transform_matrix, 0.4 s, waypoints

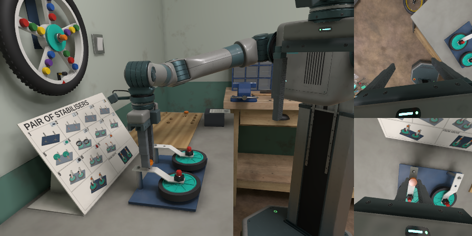R 734 -86 113, 0 0 -100, -70 -72 0, 28. L 563 301 304, 0 0 -100, 26 -97 0, 128. Base. Camera 978 519 442, -48 -83 -29, -86 51 -4
right matrix: 0.716 -0.698 -0.001 0.734 -0.698 -0.716 -0.001 -0.086 0.000 0.002 -1.000 0.113; gripper: 0.028
left matrix: 0.966 0.257 0.001 0.563 0.257 -0.966 0.002 0.301 0.002 -0.001 -1.000 0.304; gripper: 0.128
base: 0.000 0.000 0.000

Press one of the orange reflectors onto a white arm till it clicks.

right matrix: 0.717 -0.698 -0.001 0.735 -0.698 -0.717 -0.001 -0.085 0.000 0.002 -1.000 0.108; gripper: 0.000
left matrix: 0.966 0.258 0.002 0.563 0.258 -0.966 0.003 0.301 0.002 -0.003 -1.000 0.304
